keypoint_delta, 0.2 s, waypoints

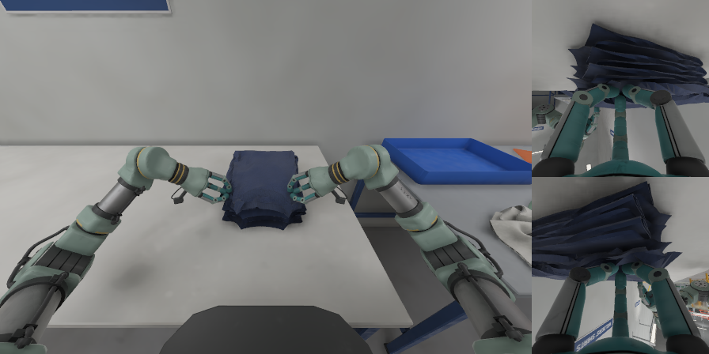R 93 386 449, -64 69 33, -67 -29 -68, 8, tips 0 -12 146, 10 6 146, -10 6 147. L -137 394 457, 65 69 32, -66 29 69, 7, tips 0 12 147, 9 -5 146, -10 -6 147. Base. Head 0 36. Camera 496, 0 59 81, 100 0 0

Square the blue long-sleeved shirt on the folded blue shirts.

R499502496504502501498500495t500500500i506502503m500500500 L500502496497503502504499495t500500500i508499503m500500500 B500500500 E500500
